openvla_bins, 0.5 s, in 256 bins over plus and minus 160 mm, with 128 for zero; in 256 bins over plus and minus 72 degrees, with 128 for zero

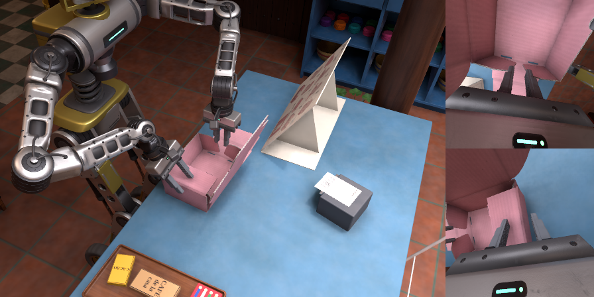R -112 98 1225, 50 70 51, -47 72 -52, 46. L -3 -27 1367, -1 72 69, -87 -34 35, 24. Base. Camera 1023, 1 -71 -70

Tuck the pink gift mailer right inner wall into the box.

128 128 128 128 128 128 106 129 113 115 128 132 131 151 128 128 128
